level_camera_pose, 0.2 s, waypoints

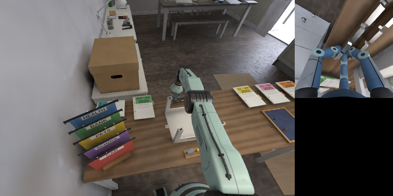R 206 779 642, -12 99 -12, 18 -10 -98, 3, tips 0 -15 145, 3 5 145, -7 5 144. Base. Camera 1538, 0 77 64, 100 0 0
R551695411488599488518490402003t500500500i500500500m500500500 B500500500

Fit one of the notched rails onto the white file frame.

R551687411488599488518490402015t500522487i476483478m523486481
